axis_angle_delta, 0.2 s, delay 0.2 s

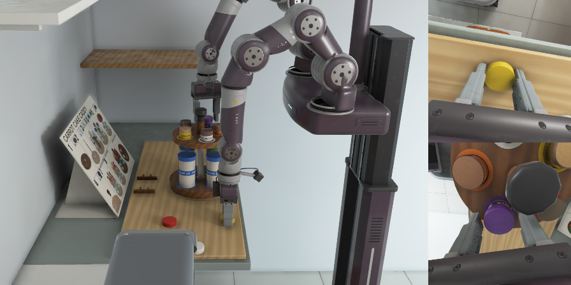R 405 -64 237, 0 1 -100, 96 28 0, 56. L 346 227 25, 1 0 -100, 2 100 0, 42. Base. Camera 436 1548 798, -3 -93 -37, -100 3 1

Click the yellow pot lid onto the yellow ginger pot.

right position: 0.0 0.0 1.2; rotation: -0.33 -0.90 0.27 0.1
left position: 0.0 0.0 1.2; rotation: -0.41 0.91 0.05 0.1; gripper: 3.2
base: 0.0 0.0 0.0
